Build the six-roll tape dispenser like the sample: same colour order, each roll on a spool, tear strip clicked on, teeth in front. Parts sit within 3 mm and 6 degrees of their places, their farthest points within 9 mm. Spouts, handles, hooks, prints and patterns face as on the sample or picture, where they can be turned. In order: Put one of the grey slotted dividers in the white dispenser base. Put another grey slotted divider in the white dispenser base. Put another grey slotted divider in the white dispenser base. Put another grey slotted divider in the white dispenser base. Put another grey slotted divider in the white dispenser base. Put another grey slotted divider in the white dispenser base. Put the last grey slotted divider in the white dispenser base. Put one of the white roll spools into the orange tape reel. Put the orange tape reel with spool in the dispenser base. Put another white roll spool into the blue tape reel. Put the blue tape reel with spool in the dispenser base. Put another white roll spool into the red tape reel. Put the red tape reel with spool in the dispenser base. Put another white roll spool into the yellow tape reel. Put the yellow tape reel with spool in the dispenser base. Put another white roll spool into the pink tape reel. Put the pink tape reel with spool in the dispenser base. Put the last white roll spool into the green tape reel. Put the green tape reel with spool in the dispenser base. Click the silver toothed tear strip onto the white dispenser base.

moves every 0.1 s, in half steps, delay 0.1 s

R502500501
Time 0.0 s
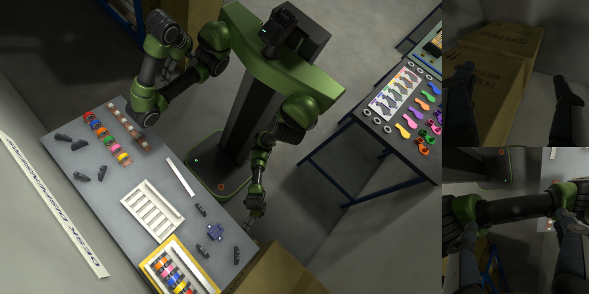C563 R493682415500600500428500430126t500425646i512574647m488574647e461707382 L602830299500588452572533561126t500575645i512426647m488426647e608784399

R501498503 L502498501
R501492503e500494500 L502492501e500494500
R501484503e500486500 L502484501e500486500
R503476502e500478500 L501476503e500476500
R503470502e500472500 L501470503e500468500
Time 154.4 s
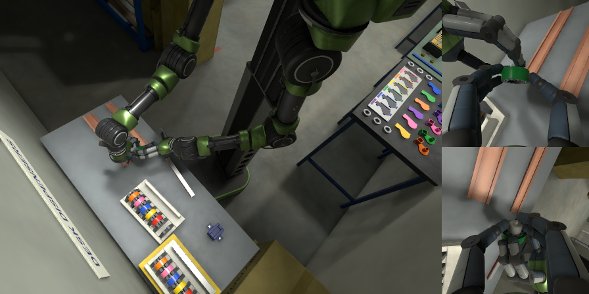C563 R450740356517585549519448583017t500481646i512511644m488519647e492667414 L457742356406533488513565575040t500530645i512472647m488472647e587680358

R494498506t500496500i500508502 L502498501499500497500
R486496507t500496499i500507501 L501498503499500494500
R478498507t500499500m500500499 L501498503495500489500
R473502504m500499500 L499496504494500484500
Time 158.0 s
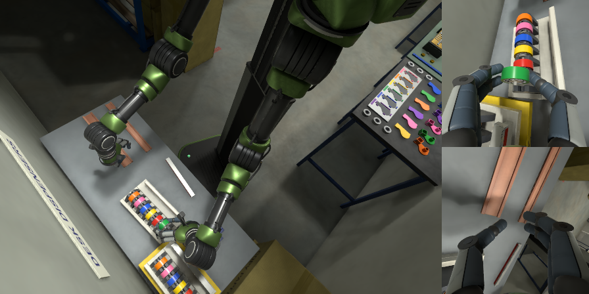C563 R441745355517585549519448584027t500477646i512521646m488522647e484660408 L490743281427563525561544566040t500530645i512472647m488472647e554679333

L502500501498500499500
hold
hold
hold
hold
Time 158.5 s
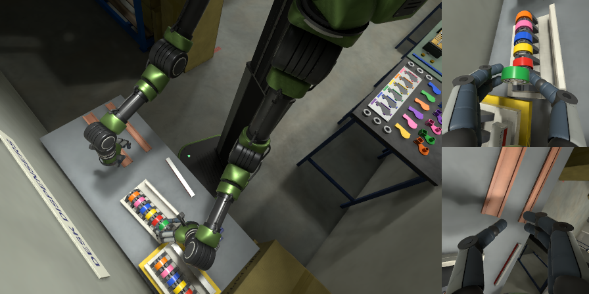C563 R441745355517585549519448583027t500477646i512521646m488522647e484660408 L490744281427564525561544566040t500530645i512472647m488472647e554679332

hold
hold
L499498504
hold
hold
L501496503
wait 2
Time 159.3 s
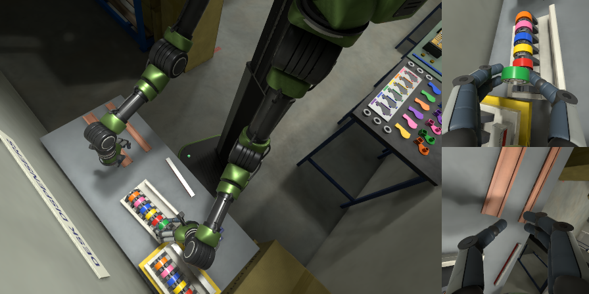C563 R441745355517585549519448583027t500477646i512521646m488522647e484660408 L490744281427564525561544566040t500530645i512472647m488472647e554679333

L501500503502500501500
L501504503502500504500
L501508503503502502500
L502512501503502499500
L502518501505500496500
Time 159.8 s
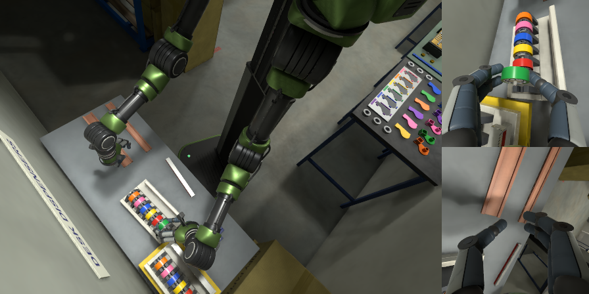C563 R441745355517585549519448583027t500477646i512521646m488522647e484660408 L489744281426563526561544567040t500530645i512472647m488472647e554679332

L502522501507500493500
L502528501512500489500
L500528500513500487500
L501526503
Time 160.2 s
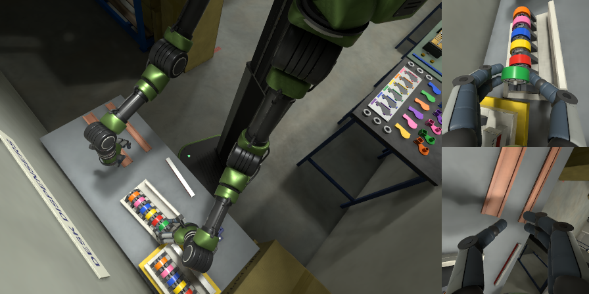C563 R441745355517585549519448583027t500477646i512521646m488522647e484660408 L490748281429564529562538568040t500530645i512472647m488472647e552678328

L499520504
L499512504501500498500
hold
hold
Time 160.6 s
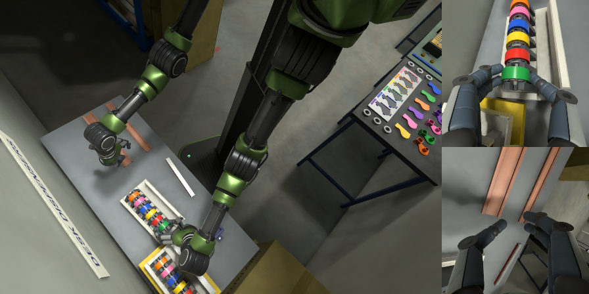C563 R441745355517585549519448583027t500477646i512521646m488522647e484660408 L489753281431565532564533570040t500530645i512472647m488472647e550676324

hold
hold
R494490506 L501496503t500492498i500506499m500506499
R483478511497504501500 L503492502t500499500i500501500m500501500
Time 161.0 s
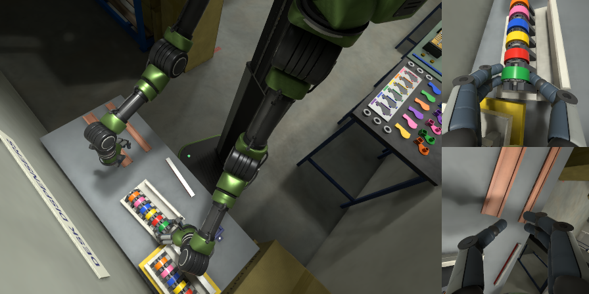C563 R441745355517585549519448583027t500477646i512521646m488522647e484660408 L489753281432566532564533570040t500530645i512472647m488472647e550676323

R468456519496506502500 L507482504496500502500t500502500i500499500m500499500
R453438527494510506500 L510470507494500506500t500503500i500497500m500497500
R439420534493512507500 L514456512487498513500t500503500i500496500m500496500
R430410537493514507500 L516446516479494520500t500505500i500494500m500493500
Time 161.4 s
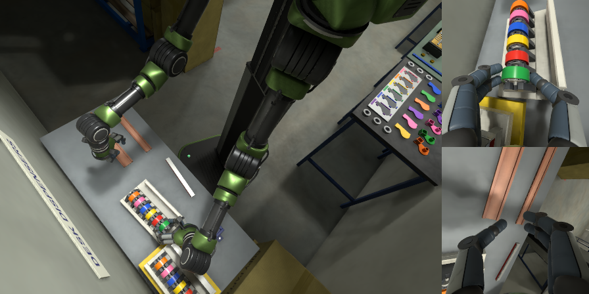C563 R435738357517587546523451584027t500477646i512521646m488522647e484662411 L490750281430565530563535569045t500532645i512470647m488470647e551677326

R424404538493514507500 L522448529476488525500t500504500m500495500
R424404538493514507500 L523458544476482529500
R424402538493514507500 L529470565476480529500
R424404538493514507500 L535478581479482524500
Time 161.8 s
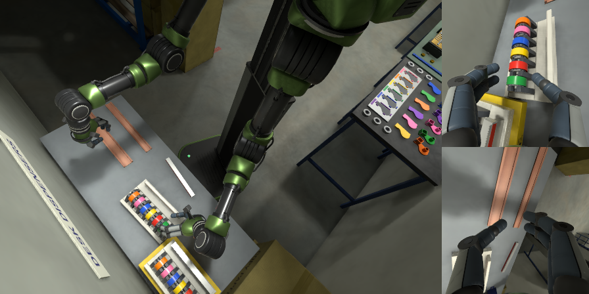C563 R421721363517590540532456584027t500477646i512521646m488522647e480663416 L493742286420557516551553567054t500536645i512465647m488465647e559682342

R428410536493512507500 L541482594483494508500
R437420533494512508500 L541486597488508492500
R452438526496508507500 L532490582494514484500
R467458517498506503500 L523494556498514484500
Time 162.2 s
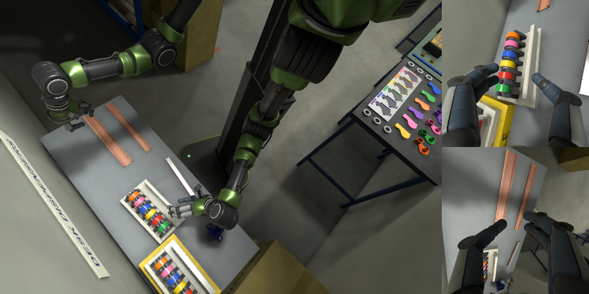C563 R409706369516592535541462583027t500477646i512521646m488522647e474661418 L500739302417556509548562562054t500537645i512465647m488465647e568682364

R483476508 L512498529499510490500
hold
hold
L503498502501500498500
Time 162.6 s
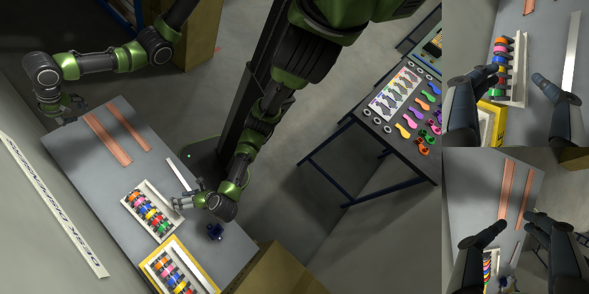C563 R406702370516593534543462582027t500477646i512521646m488522647e472659419 L502738307421560513555559559054t500537645i512465647m488465647e570682368

hold
hold
B500501500
B496506499
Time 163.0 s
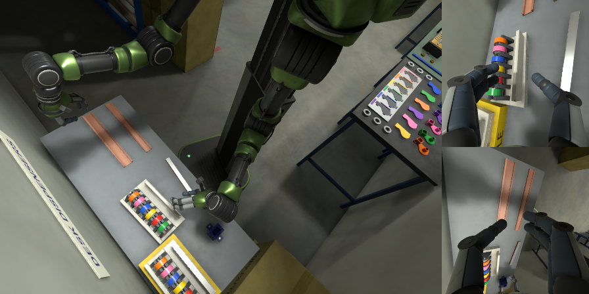C563 R406702370516593534543462582027t500477646i512521646m488522647e472659419 L502738307422561513555558560054t500537645i512465647m488465647e570682368

B490516497
B483528494
B477538493
R514494493501500503500 B473546492
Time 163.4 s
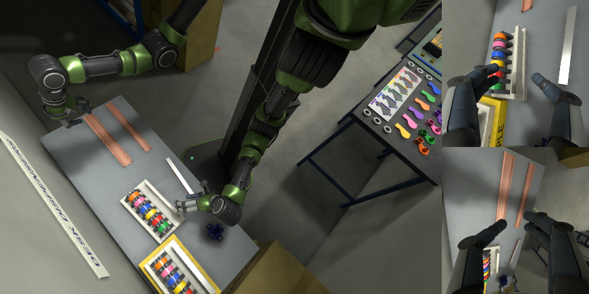C563 R412703368517593534543463582027t500477646i512521646m488522647e478659415 L508738303422561513556558559054t500537645i512465647m488465647e576682364

B470552491
B468554490
R497500501 B468553490
B471549490
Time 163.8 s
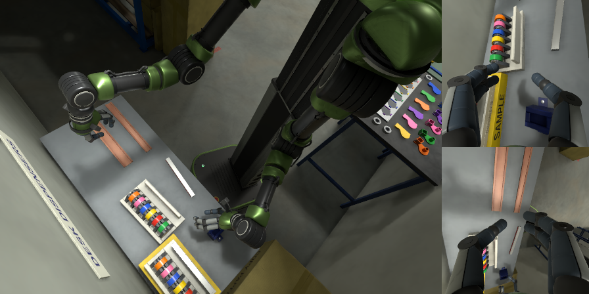C563 R434702355516593534546463581027t500477646i512521646m488522647e498660403 L527738288422561516557558558054t500537645i512465647m488465647e594682349

B474544491
B479535493
B484526496
B491514498
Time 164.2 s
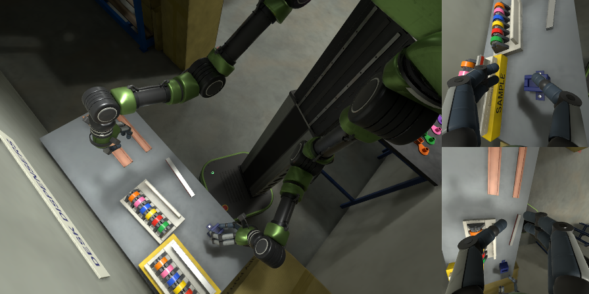C563 R449702346517593533548463579027t500477646i512521646m488522647e516659391 L541738276423561518559558556054t500537645i512465647m488465647e611682335

hold
hold
hold
hold
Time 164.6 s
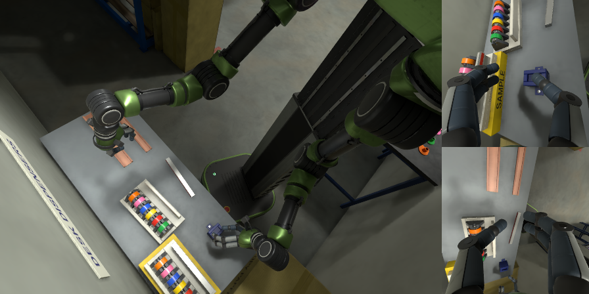C563 R450702346517593533548463579027t500477646i512521646m488522647e519659389 L542738276423561518559558556054t500537645i512465647m488465647e614682332

L507500497
hold
hold
hold
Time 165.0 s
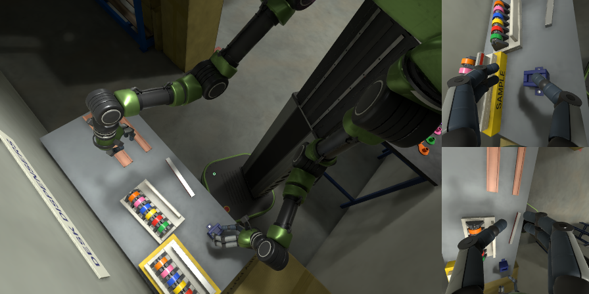C563 R451702345517593533548463579027t500477646i512521646m488522647e519660389 L543738275423561518559558556054t500537645i512465647m488465647e614682332

hold
hold
hold
hold
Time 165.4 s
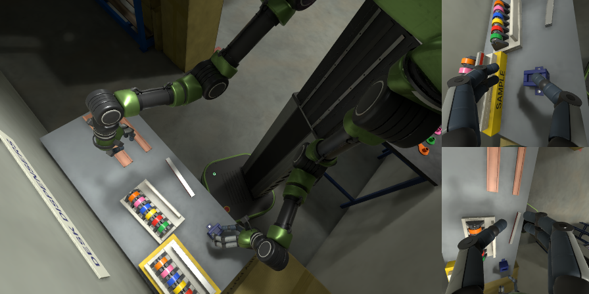C563 R450702345517593533548463579027t500477646i512521646m488522647e519659389 L542738276423561518559558556054t500537645i512465647m488465647e614682332

L498500511499500497500t500497500i500504500m500504500
L490504522498498492500t500488500i500512500m500512500
L473510544497498483500i500512500m500513500
L457516565493496474500t500488500i500511500m500512500
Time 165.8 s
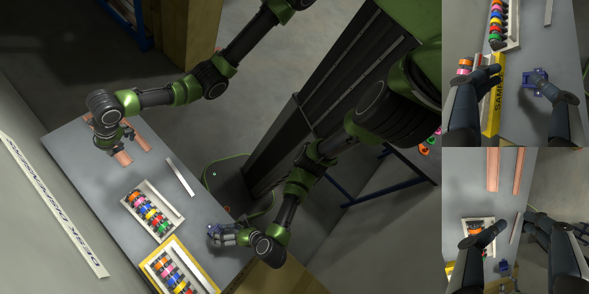C563 R450702345517593533548463579027t500477646i512521646m488522647e520659389 L541739278425563517560557556042t500530646i512471647m488471647e615682333

L443520585493496467500t500496499i500504499m500504499
L438522596491494463500t500498500i500503500m500503500
L435524601492494461500t500496499i500504499m500504499
L434524603493494460500t500491498i500507498m500508498
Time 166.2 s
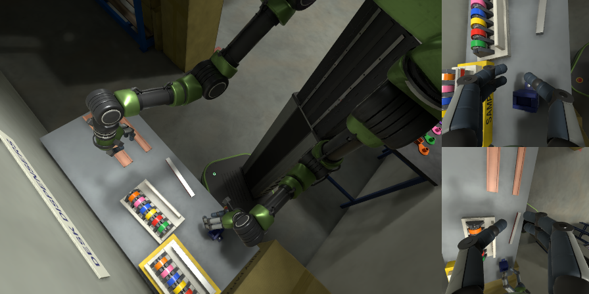C563 R450702345517593533548463579027t500477646i512521646m488522647e519659389 L532743292439578512569546556027t500523645i512478647m488479647e620681331

L431526603493496460500t500499500i500502500m500502500
L431526603493496460500i500499501m500498501
L431526603494496458500
L431526603494494458500m500498500
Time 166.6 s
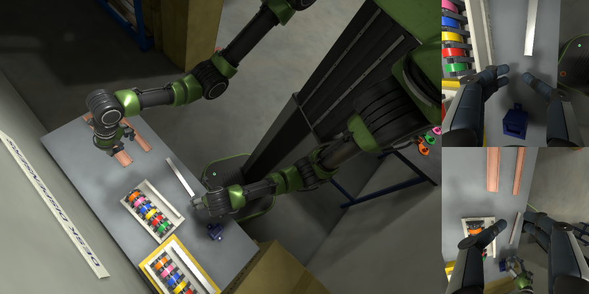C563 R450702345517593533548463579027t500477646i512521646m488522647e519659389 L520749309459591506577531556022t500520645i512481646m488481647e614683322

L431526603494494458500
L431526603496494459500
L436524597497496462500
L443522585499496466500
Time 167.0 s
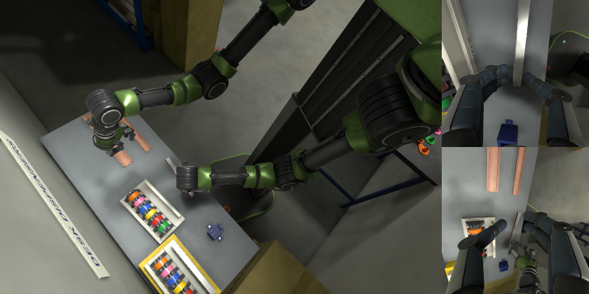C563 R450702345517593533548463579027t500477646i512521646m488522647e520659389 L509754327484599501580512558024t500521645i512481647m488480646e592681319

L460516564499496473500
L473508544499498483500
L487502523
L496500509501500498500
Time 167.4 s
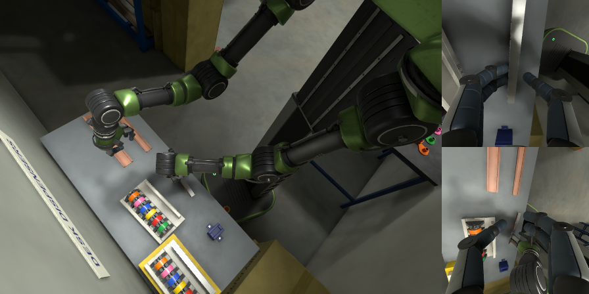C563 R450702345517593533548463579027t500477646i512521646m488522647e520660389 L501757338499600500580501560024t500521645i512481647m488480646e572675322

hold
hold
hold
hold
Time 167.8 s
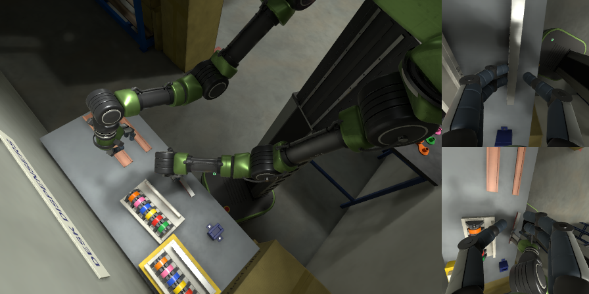C563 R450702345517593533548463579027t500477646i512521646m488522647e520660389 L501757338500600500580500560024t500521645i512481647m488480646e570675323

hold
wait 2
L506500499
hold
hold
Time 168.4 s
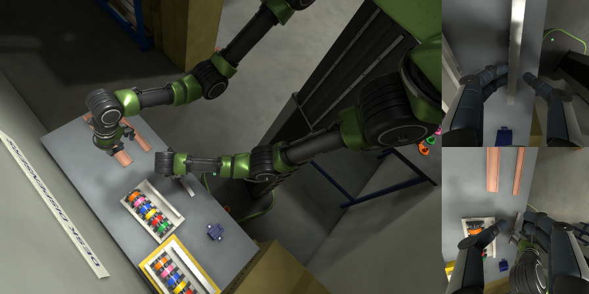C563 R450702345517593533548463579027t500477646i512521646m488522647e520660389 L501757338500600500580500560024t500521645i512481647m488480646e570675323

hold
L497506501
L494514501498498499500
L492522502
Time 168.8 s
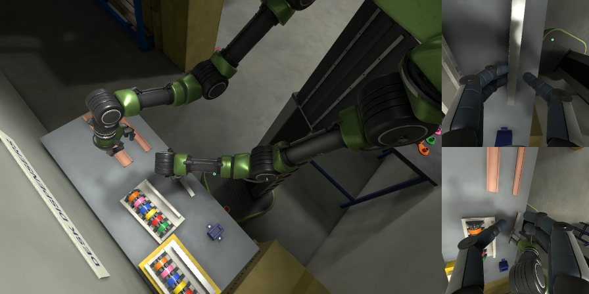C563 R450702345517593533548463579027t500477646i512521646m488522647e520660389 L501758338500600500580500560024t500521645i512481647m488480646e570675323

L494526501
L497526501
L500524500
L502514501
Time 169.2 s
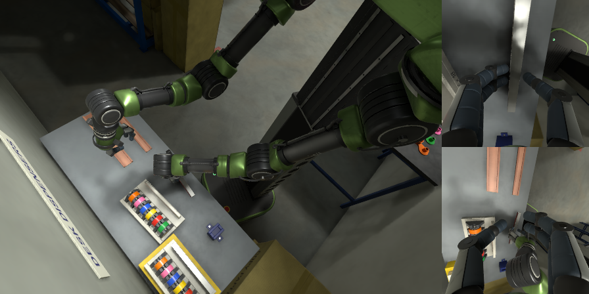C563 R450702345517593533548463579027t500477646i512521646m488522647e520660389 L500763338501600499580500560024t500521645i512481647m488480646e566673323

hold
hold
hold
L502500501t500496500i500505500m500505500
hold
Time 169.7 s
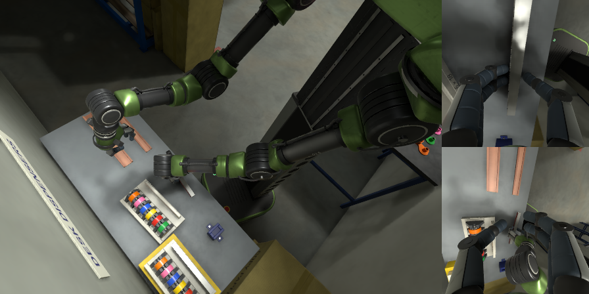C563 R450702345517593533548463579027t500477646i512521646m488522647e520660389 L500764338500600499580500561024t500521645i512481647m488480646e565672323

Li500506500
L503500499t500496501i500506500m500505500
Lt500498499i500502499m500501499
L503500499t500493497i500505497m500504498
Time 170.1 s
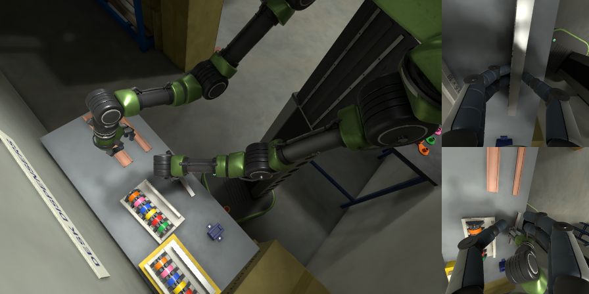C563 R450702345517593533548463579027t500477646i512521646m488522647e520660389 L500764338500600500580500560016t500519646i512485647m488485647e564672323

Lt500488495i500508496m500508497
L502498501t500488495i500510496m500509497
L502488501m500509497
L502476501
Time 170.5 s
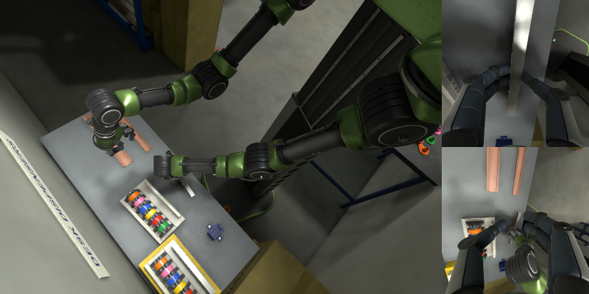C563 R450702345517593533548463579027t500477646i512521646m488522647e520660389 L500764338500600499580500561014t500517644i512485646m488485646e564672323

L502468501499506502500
L501464503497512505500
L498464506493524510500
L500470507492532512500
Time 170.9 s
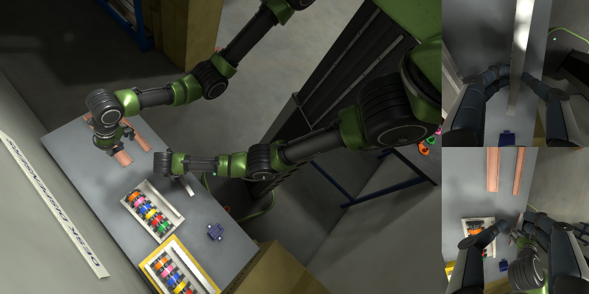C563 R450702345517593533548463579027t500477646i512521646m488522647e520660389 L500759338498600499582502557014t500517644i512485646m488485646e567673323

L500478507493526510500
hold
hold
hold
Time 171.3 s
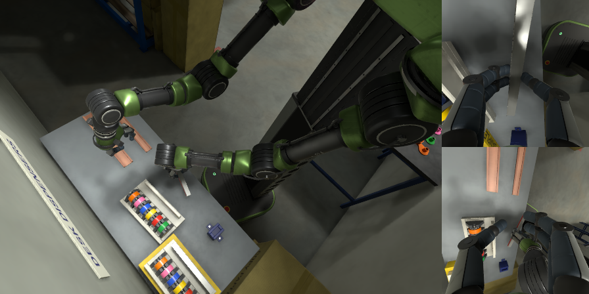C563 R450702345517593533548463579027t500477646i512521646m488522647e520660389 L499756339493600496589508545014t500517644i512485646m488485646e570675324

L499492504497516505500
L496484509495530511500
L493478514493542517500
L489478517493544517500
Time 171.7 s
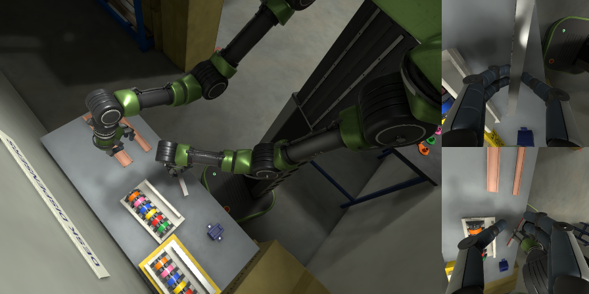C563 R450702345517593533548463579027t500477646i512521646m488522647e520660389 L498754340488599495593513535014t500517644i512485646m488485646e571675325

L489478517493544517500
L487480516496544517500
L484480513498544518500
L482482512498544518500
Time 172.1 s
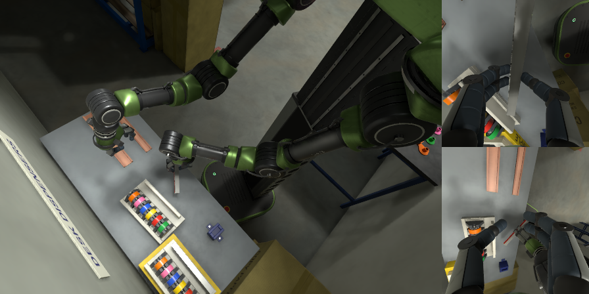C563 R450702345517593533548463579027t500477646i512521646m488522647e520660389 L496751343477597497597523509014t500517644i512485646m488485646e575677327

L481482511499544516500
L482482509500546514500
L479482506501546513500
L478482500501546513500
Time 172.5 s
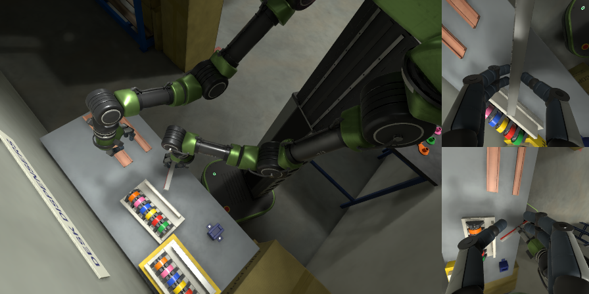C563 R450702345517593533548463579027t500477646i512521646m488522647e520660389 L492748345468595504593533483014t500517644i512485646m488485646e577677327

L479484491502546511500
L479486484502546511500
L482488481502546508500
L485488476502546508500
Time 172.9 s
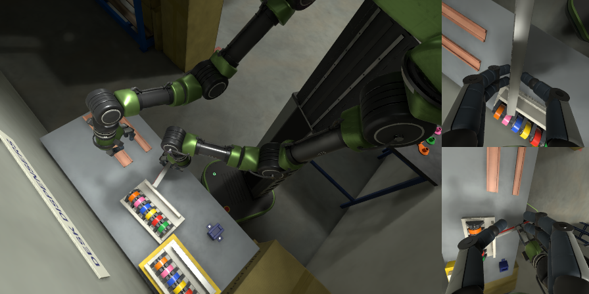C563 R450702345517593533548463579027t500477646i512521646m488522647e520660389 L488745344464592515582539458014t500517644i512485646m488485646e578678326

L487490472501548506500
L491492470501548503500
L492492468501548503500
L493494467499546502500
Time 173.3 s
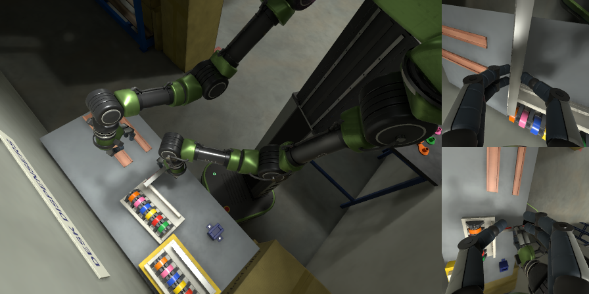C563 R450702345517593533548463579027t500477646i512521646m488522647e520660389 L485744339468591526566541437014t500517644i512485646m488485646e577678325

L496494466497546501500
L496494466496548499500
L498494467494548498500
L499496468494548498500
